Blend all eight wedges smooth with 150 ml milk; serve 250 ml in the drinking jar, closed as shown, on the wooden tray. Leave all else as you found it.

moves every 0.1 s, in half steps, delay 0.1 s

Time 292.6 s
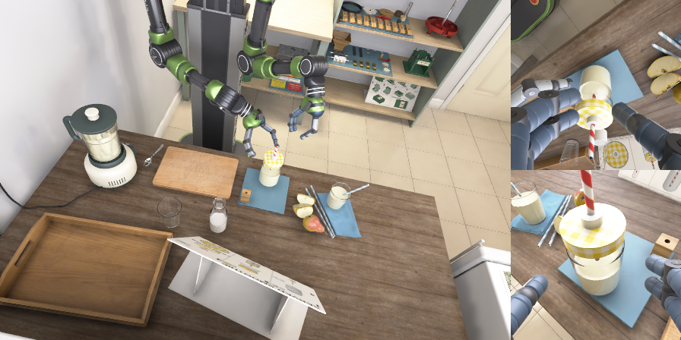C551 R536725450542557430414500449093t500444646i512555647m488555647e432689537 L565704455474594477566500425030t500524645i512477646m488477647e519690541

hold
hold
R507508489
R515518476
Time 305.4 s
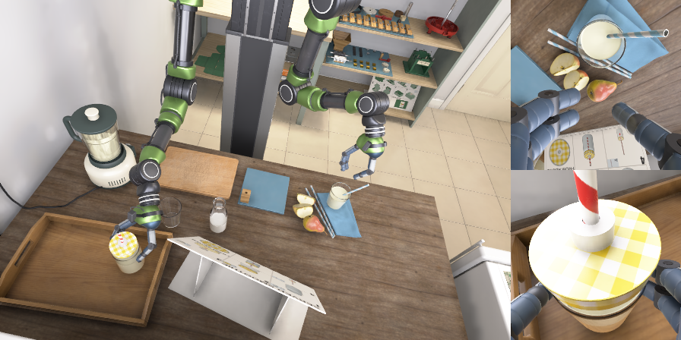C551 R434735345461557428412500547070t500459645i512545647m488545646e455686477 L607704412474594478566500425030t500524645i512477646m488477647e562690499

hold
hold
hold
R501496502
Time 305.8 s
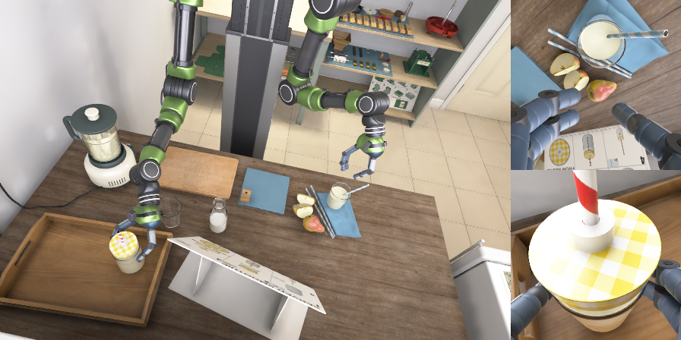C551 R434735345461557428412500547070t500459645i512545647m488545646e455686477 L607704413474594477566500425030t500524645i512477646m488477647e562690499

hold
R501498502t500529494i500474496m500474496
Rt500509499i500492500m500492500
Rt500499500i500501500m500501500
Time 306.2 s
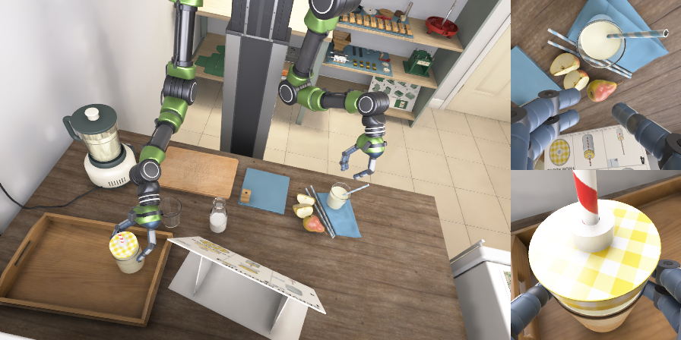C551 R434735345461557428412500547071t500458645i512546647m488546646e455686477 L607704413474594477566500425030t500524645i512477646m488477647e562690499

Rt500498500i500502500m500502500
Rt500497500i500503500m500503500
Rt500496500i500504500m500504500
Rt500485500i500513500m500512500
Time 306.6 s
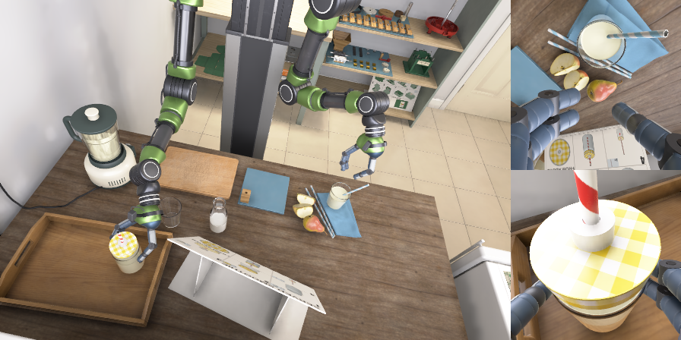C551 R434735345461557428412500547077t500455645i512549647m488549647e455686477 L607704413474594477566500425030t500524645i512477646m488477647e562690499

Ri500510500m500510500
Ri500505500m500506500
Rm500501500
hold
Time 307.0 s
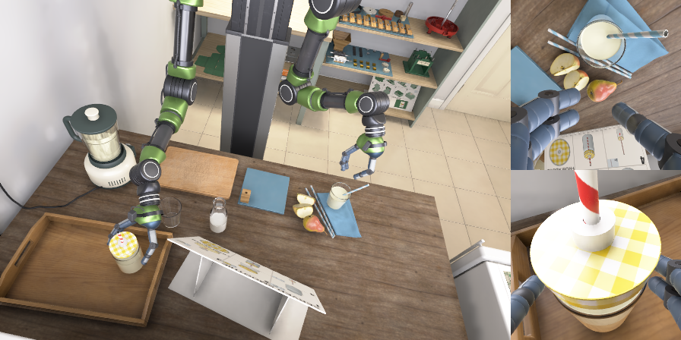C551 R434735345461557428412500547100t500441645i512559647m488558647e455686477 L607704413474594477566500425030t500524645i512477646m488477647e562690499

hold
Rt500500501
hold
R502496506
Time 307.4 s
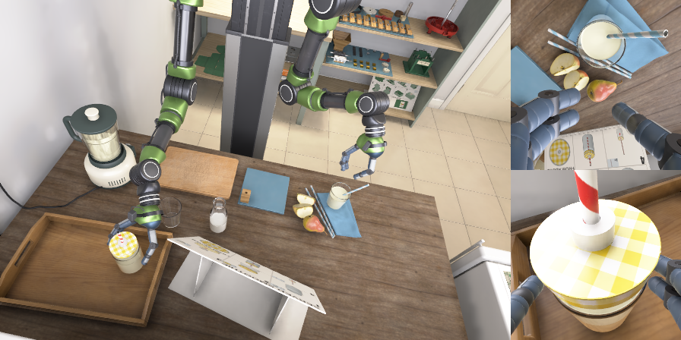C551 R434735345461557428412500547101t500440645i512559647m488558647e455686477 L607704413474594477566500425030t500524645i512477646m488477647e562690499

R509484520
R518472536
R526458553
R531446561
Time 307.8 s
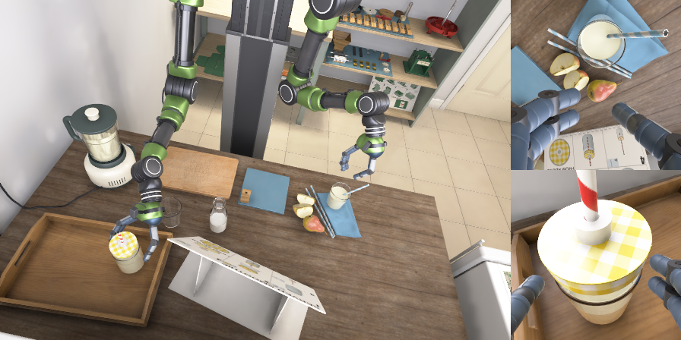C551 R436732349461557428412500547101t500441646i512559647m488558647e457687482 L607704413474594477566500425030t500524645i512477646m488477647e562690499

R534434565
R533426561
R528430552
R519442540
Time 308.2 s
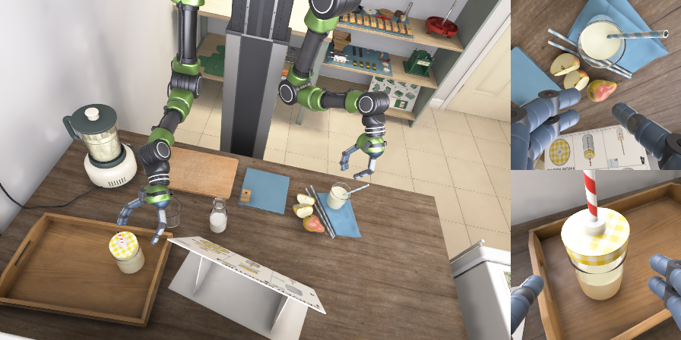C551 R440723358461557428412500547101t500441646i512559647m488558647e459689491 L607704413474594477566500425030t500524645i512477646m488477647e562690499

R511464526
hold
R502492506
hold
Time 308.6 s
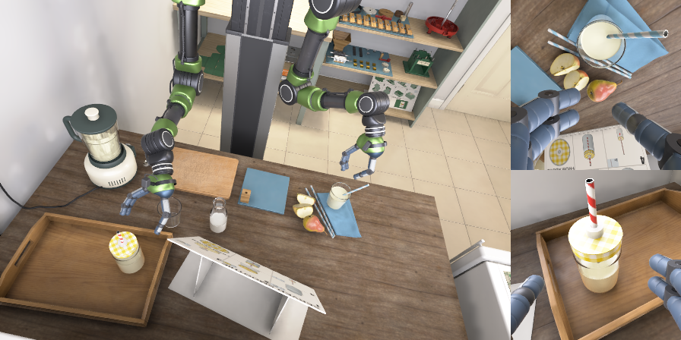C551 R442718362461557428412500547101t500441646i512559647m488558647e460690496 L607704413474594477566500425030t500524645i512477646m488477647e562690499

hold
hold
hold
hold
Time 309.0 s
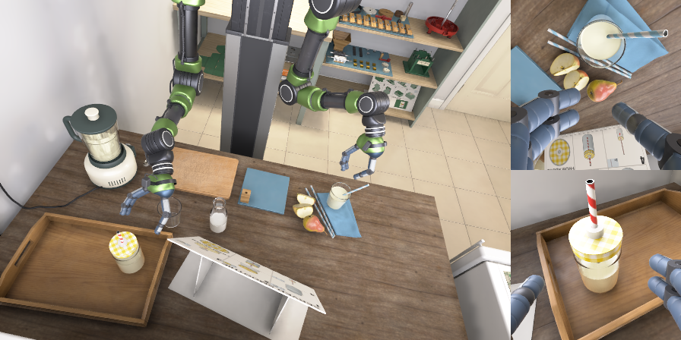C551 R442717362461557428412500547101t500441646i512559647m488558647e460690496 L607704413474594477566500425030t500524645i512477646m488477647e562690499

hold
hold
hold
hold
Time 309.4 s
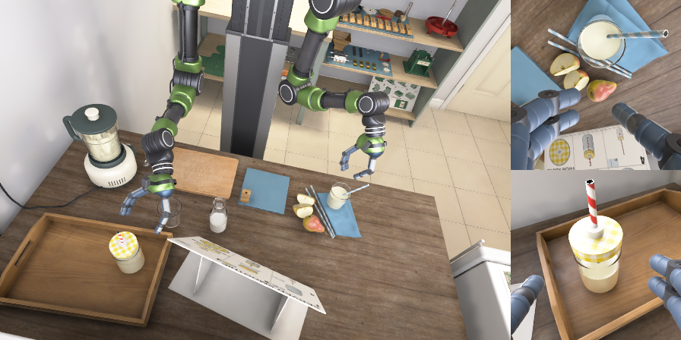C551 R442717362461557428412500547101t500441646i512559647m488558647e460690496 L607704413474594477566500425030t500524645i512477646m488477647e562690499

hold
hold
hold
hold
